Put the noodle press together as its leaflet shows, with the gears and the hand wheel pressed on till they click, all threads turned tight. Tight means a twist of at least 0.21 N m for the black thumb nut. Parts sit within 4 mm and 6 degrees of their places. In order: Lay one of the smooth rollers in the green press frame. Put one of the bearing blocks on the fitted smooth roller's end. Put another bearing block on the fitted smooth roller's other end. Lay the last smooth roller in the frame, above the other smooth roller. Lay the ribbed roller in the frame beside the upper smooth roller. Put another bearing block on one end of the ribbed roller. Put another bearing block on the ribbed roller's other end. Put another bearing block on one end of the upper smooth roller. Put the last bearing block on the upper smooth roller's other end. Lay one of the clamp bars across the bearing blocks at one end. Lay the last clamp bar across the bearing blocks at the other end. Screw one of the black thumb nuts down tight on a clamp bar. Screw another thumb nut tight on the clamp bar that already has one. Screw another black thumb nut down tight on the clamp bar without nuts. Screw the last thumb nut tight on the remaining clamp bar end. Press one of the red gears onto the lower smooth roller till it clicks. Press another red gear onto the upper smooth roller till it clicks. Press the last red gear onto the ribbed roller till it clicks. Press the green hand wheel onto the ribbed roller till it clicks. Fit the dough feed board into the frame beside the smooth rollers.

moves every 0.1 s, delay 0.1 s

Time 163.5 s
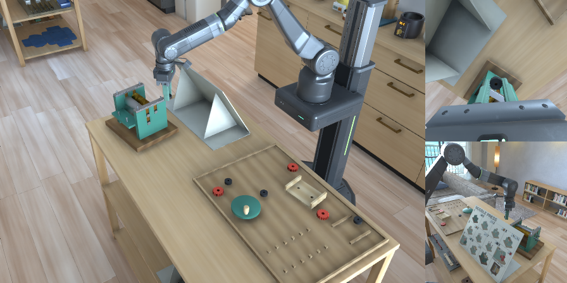C539 R456717592501600499487499401026e538617604

R489501514500495501500
R496504507
R499503502
hold
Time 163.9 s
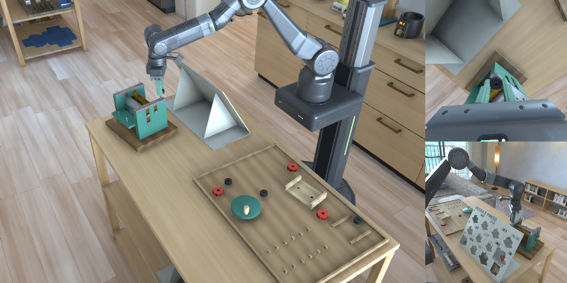C539 R450718599500600500495500400026e534620607

hold
hold
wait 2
R503499499
hold
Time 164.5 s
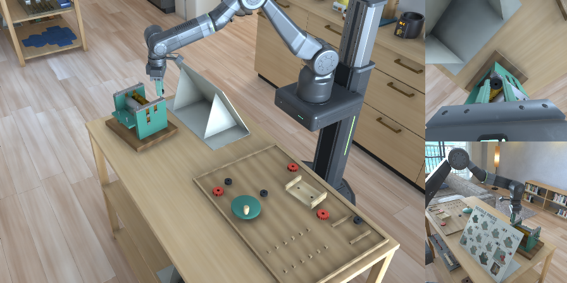C539 R450718599500600500495500400026e534620607

hold
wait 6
R500500500
R499502499
R499504499
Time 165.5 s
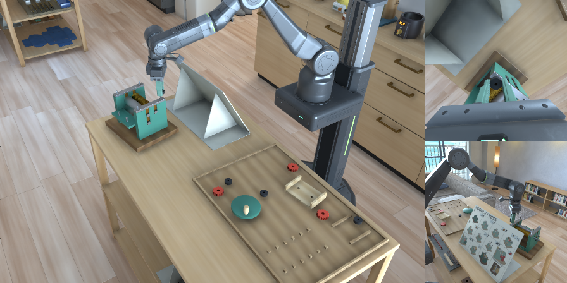C539 R450719599500600500495500400026e534620607

R499504500
R500504500
R501505500
R502505500
